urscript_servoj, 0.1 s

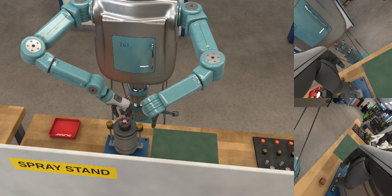R joints 86 32 -118 115 70 -27 -2, 326 -28 118, 0 0 -100, 0 100 0, 19, tips 15 24 125, 15 71 125, 6 44 75. L joints 87 23 -96 75 120 -96 -115, 414 118 211, 0 0 -100, 97 23 0, 30, tips 15 -16 125, 15 -78 125, 6 -43 73. Torso joints 392. Base. Camera 1252 190 1190, -70 -8 -71, -12 99 1
servoj([1.5075, 0.5573, -2.0622, 2.0018, 1.2206, -0.4765, -0.0296]) # right
rq_move(206) # right
set_thumb([0.015, 0.024, 0.125]) # right
set_index([0.015, 0.071, 0.125]) # right
set_middle([0.006, 0.044, 0.075]) # right
servoj([1.5241, 0.3968, -1.6767, 1.3162, 2.0925, -1.6672, -1.9992]) # left
rq_move(175) # left
set_thumb([0.015, -0.016, 0.125]) # left
set_index([0.015, -0.078, 0.125]) # left
set_middle([0.006, -0.043, 0.073]) # left
set_torso([0.392])
set_base([0.000, 0.000, 0.0000])

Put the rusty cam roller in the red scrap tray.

servoj([1.4145, 0.5207, -2.0921, 1.8973, 1.1717, -0.4146, -0.0608]) # right
rq_move(204) # right
set_thumb([0.015, 0.023, 0.124]) # right
set_index([0.016, 0.070, 0.125]) # right
servoj([1.4875, 0.5740, -1.6549, 1.4580, 2.1035, -1.4961, -1.7689]) # left
rq_move(112) # left
set_thumb([0.015, 0.002, 0.125]) # left
set_index([0.015, -0.096, 0.125]) # left
set_middle([0.006, -0.043, 0.074]) # left
set_torso([0.394])
set_base([0.000, 0.000, 0.0005])
